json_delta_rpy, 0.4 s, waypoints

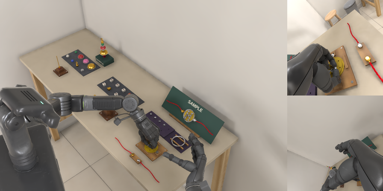R 467 -49 346, -28 94 17, 96 29 -5, 96, tips 15 -12 123, 21 106 124, 4 106 125, -13 107 122, -28 104 102. L 477 240 10, 3 -8 -100, -39 92 -9, 0, tips 17 -34 106, 19 -54 108, 7 -43 68, -10 -41 61, -21 -40 55. Camera 115 -667 1228, 26 69 -68, 92 -39 -4

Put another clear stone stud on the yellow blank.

{"right": {"position": {"x": 0.1, "y": 0.0, "z": 0.0}, "rotation": {"roll": 0.1, "pitch": 0.0, "yaw": -0.1}}, "left": {"position": {"x": 0.1, "y": 0.0, "z": -0.2}, "rotation": {"roll": -0.1, "pitch": 0.0, "yaw": 0.5}, "grip": 0.05, "thumb": {"thumb_x": 0.0, "thumb_y": 3.7, "thumb_z": 0.2}, "index": {"index_x": -0.5, "index_y": -4.9, "index_z": -0.4}, "middle": {"middle_x": -0.5, "middle_y": -0.1, "middle_z": 0.6}, "ring": {"ring_x": 0.0, "ring_y": -0.1, "ring_z": 0.8}, "little": {"little_x": 0.4, "little_y": 0.0, "little_z": 0.0}}}
